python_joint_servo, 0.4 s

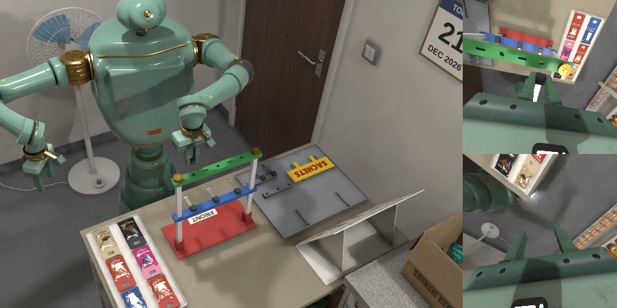R joints 93 76 -83 108 -128 120 -69, 399 -411 352, 1 0 -100, 87 -49 0, 55. L joints 110 9 -93 65 145 -118 -74, 519 37 437, 1 0 -100, 16 -99 0, 19. Torso joints 455. Base. Camera 1556 -291 1543, -65 29 -70, 35 94 7
right.servo_j([1.629, 1.329, -1.441, 1.886, -2.243, 2.098, -1.209])
right.gripper.move(0.055)
left.servo_j([1.914, 0.153, -1.628, 1.134, 2.533, -2.067, -1.298])
left.gripper.move(0.019)
torso.move(0.455)
base.move(0.000, 0.000, 0.000)

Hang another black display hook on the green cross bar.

right.servo_j([1.629, 1.329, -1.441, 1.886, -2.242, 2.097, -1.209])
left.servo_j([1.878, 0.133, -1.620, 1.065, 2.491, -2.063, -1.349])
left.gripper.move(0.000)
